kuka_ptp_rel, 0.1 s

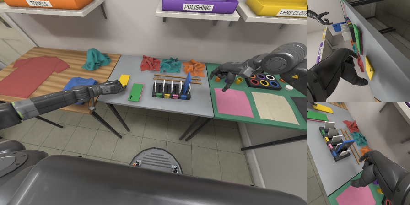R joints 78 65 -68 110 -101 62 -169, 491 -253 171, 0 0 -100, 83 55 0, 50, tips 15 2 125, 15 91 126, 7 44 74, -10 41 66, -21 39 60. L joints 49 75 -76 103 -4 9 0, 512 309 45, 87 1 -49, -1 100 0, 57, tips 14 3 124, 15 -96 125, 6 -43 74, -10 -40 66, -21 -39 60. Torso joints 261. Base. Head 8 54. Camera 96 10 556, 53 8 -85, 14 -99 -1

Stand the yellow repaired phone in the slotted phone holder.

R: GRIP(50.4)
L: PTP_REL {A1 -1.78, A2 -0.69, A3 1.40, A4 -1.00, A5 0.48, A6 0.48, A7 -1.22}
L: GRIP(57.5)
